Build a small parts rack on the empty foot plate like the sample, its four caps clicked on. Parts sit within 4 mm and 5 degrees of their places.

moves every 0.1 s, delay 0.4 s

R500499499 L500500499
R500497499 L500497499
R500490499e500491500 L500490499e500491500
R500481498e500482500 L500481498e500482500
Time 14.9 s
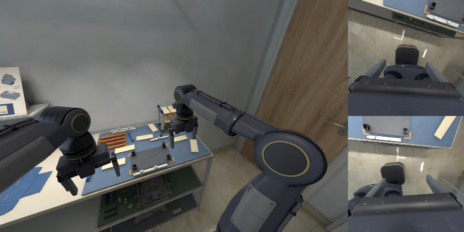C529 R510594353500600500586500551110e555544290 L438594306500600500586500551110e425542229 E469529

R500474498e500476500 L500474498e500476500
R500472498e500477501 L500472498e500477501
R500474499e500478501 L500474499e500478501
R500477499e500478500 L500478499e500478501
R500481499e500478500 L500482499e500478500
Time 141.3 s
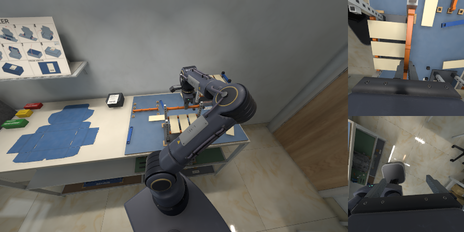C549 R628586234500600500561500421110e570536182 L518632381500600500488500599011e541557309 E553549

hold
L499487499
L498474499
L493470502e493493499
L485478506500500499506e492495506
L471493514
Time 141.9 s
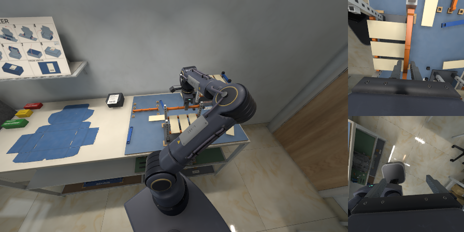C549 R628586234500600500561500421110e570536182 L518632381500600500488500599024e541556309 E553549

L458506520
L450517524
L448522525
L448525525e478513541
L448526525e477517542
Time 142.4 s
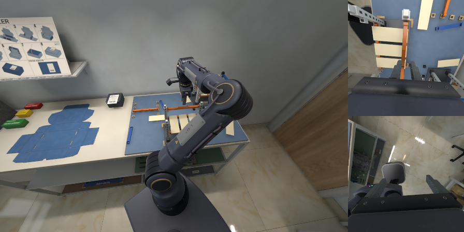C549 R628586234500600500561500421110e570536182 L512622384501600500487500599024e537554311 E553549

L450526524e476520540
L449527524
L449527524501499500500
L449527524
L451527524
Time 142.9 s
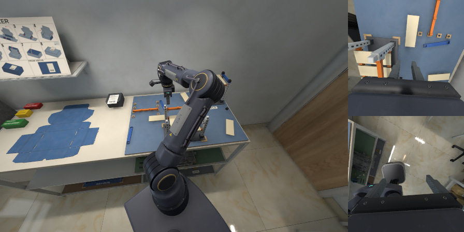C549 R628586234500600500561500421110e570536181 L484635398501600499487501599030e522561336 E553549

L452530523e466534531
L456533521e467537528
L460535518
L473530513
L485524507
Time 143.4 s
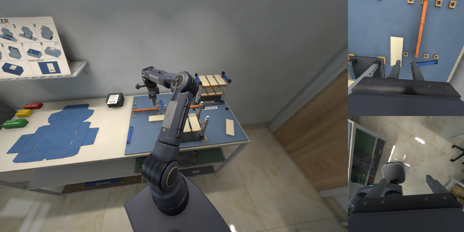C549 R628586234500600500561500421110e570536181 L458649411501600499487501599030e504575354 E553549

L496512502
hold
L500499499
hold
L500500499
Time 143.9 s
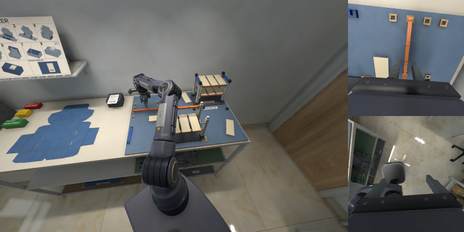C549 R628586234500600500561500421110e571536181 L444665418501600500487501599030e494587361 E553549

L501505499500500501500
L502511499
L502516499
L501518499
L500516499
